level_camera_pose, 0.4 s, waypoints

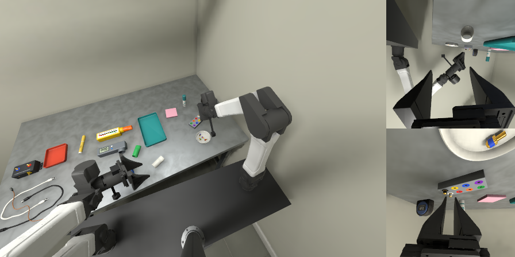R 56 640 515, -25 73 63, -95 -8 -29, 16. L -223 591 172, 75 31 58, -65 20 74, 75. Camera 695, 0 83 56, 100 0 0
R514660379475573563405492471016 L444648293575531558435520574075

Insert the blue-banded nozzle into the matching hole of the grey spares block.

R511660360500594535402493518016
